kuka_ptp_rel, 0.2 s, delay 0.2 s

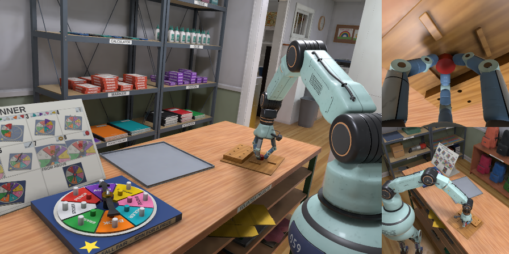R joints 97 59 74 8 48 -86, -97 -614 24, 1 0 -100, 96 -29 1, 28, tips 0 -21 146, 19 11 146, -19 11 146. Torso joints 306. Base. Camera 570 582 502, -26 -93 -27, -97 24 10

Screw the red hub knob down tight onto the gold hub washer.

PTP_REL {A1 -0.86, A2 -2.50, A3 2.80, A4 0.06, A5 -0.39, A6 -2.14}
GRIP(12.6)
SET_index({index_x -1.3, index_y -0.1, index_z 0.2})
